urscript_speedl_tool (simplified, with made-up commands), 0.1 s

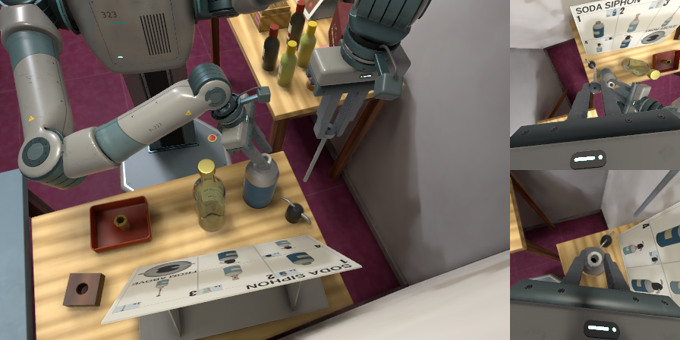R 79 697 428, 50 87 -6, -10 -1 -99, 41. L 168 462 349, 0 100 0, -98 0 -21, 25. Base. Camera 922, 7 87 49, 100 -8 0

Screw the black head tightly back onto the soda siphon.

right: speedl(in_tool([0.000, -0.004, -0.069, 0.00, 0.00, 0.00]), a=5)
right: rq_move(143)
left: speedl(in_tool([-0.114, 0.083, 0.023, 0.00, 0.00, 0.00]), a=5)
left: rq_move(224)
set_base([0.000, 0.000, 0.00])
